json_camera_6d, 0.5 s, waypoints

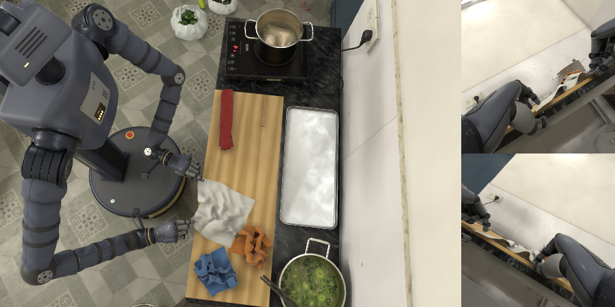R -152 263 1214, 81 -6 58, 54 -31 -79, 0, tips 14 40 125, 17 51 126, 6 45 63, -11 43 56, -22 42 51. L -127 103 1276, 74 55 38, -50 7 86, 17, tips 15 -24 124, 15 -69 125, 6 -44 74, -10 -40 66, -21 -39 59. Base. Camera 2007, 1 -31 -95
{"right": {"position": [-0.152, 0.263, 1.214], "rotation": [-0.227, -0.949, 0.219, 0.535, -0.309, -0.786], "gripper": 0.000, "thumb": [0.014, 0.040, 0.125], "index": [0.017, 0.051, 0.126], "middle": [0.006, 0.045, 0.063], "ring": [-0.011, 0.043, 0.056], "little": [-0.022, 0.042, 0.051]}, "left": {"position": [-0.127, 0.103, 1.276], "rotation": [-0.447, 0.832, -0.328, -0.499, 0.072, 0.863], "gripper": 0.017, "thumb": [0.015, -0.024, 0.124], "index": [0.015, -0.069, 0.125], "middle": [0.006, -0.044, 0.074], "ring": [-0.010, -0.040, 0.066], "little": [-0.021, -0.039, 0.059]}, "base": [0.000, 0.000, 0.000]}

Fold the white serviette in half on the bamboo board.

{"right": {"position": [-0.152, 0.263, 1.214], "rotation": [-0.227, -0.949, 0.219, 0.535, -0.309, -0.786], "gripper": 0.000, "thumb": [0.016, 0.052, 0.122], "index": [0.018, 0.041, 0.122], "middle": [0.006, 0.044, 0.063], "ring": [-0.011, 0.043, 0.056], "little": [-0.022, 0.042, 0.051]}, "left": {"position": [-0.117, 0.106, 1.274], "rotation": [-0.447, 0.833, -0.328, -0.499, 0.072, 0.863], "gripper": 0.017, "thumb": [0.015, -0.024, 0.124], "index": [0.015, -0.069, 0.125], "middle": [0.006, -0.044, 0.073], "ring": [-0.010, -0.040, 0.066], "little": [-0.021, -0.039, 0.059]}, "base": [0.000, 0.000, 0.000]}
